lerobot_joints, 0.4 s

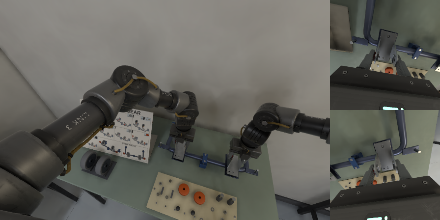R joints 76 35 -104 93 -68 -12 156, 498 -272 144, 0 0 -100, -17 -99 0, 56. L joints 85 -10 -127 64 -55 9 -20, 539 -6 141, 1 0 -100, -16 -99 0, 56. Torso joints 925. Base. Camera 130 12 815, 68 10 -73, 15 -99 0
{"right_j1.pos": 76.1, "right_j2.pos": 35.5, "right_j3.pos": -104.1, "right_j4.pos": 93.2, "right_j5.pos": -68.4, "right_j6.pos": -12.3, "right_j7.pos": 156.3, "right_grip.pos": 51, "left_j1.pos": 84.6, "left_j2.pos": -10.2, "left_j3.pos": -126.5, "left_j4.pos": 63.9, "left_j5.pos": -55.1, "left_j6.pos": 9.3, "left_j7.pos": -20.0, "left_grip.pos": 51, "t1.pos": 925.5, "forward.pos": 0.0, "left.pos": 0.0, "turn_left.pos": 0.0}

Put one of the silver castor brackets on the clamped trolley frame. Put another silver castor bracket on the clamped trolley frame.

{"right_j1.pos": 75.5, "right_j2.pos": 35.3, "right_j3.pos": -104.3, "right_j4.pos": 92.6, "right_j5.pos": -67.9, "right_j6.pos": -12.6, "right_j7.pos": 155.8, "right_grip.pos": 42, "left_j1.pos": 82.9, "left_j2.pos": -9.8, "left_j3.pos": -124.4, "left_j4.pos": 62.3, "left_j5.pos": -56.8, "left_j6.pos": 7.8, "left_j7.pos": -22.2, "left_grip.pos": 42, "t1.pos": 925.5, "forward.pos": 0.0, "left.pos": 0.0, "turn_left.pos": 0.0}
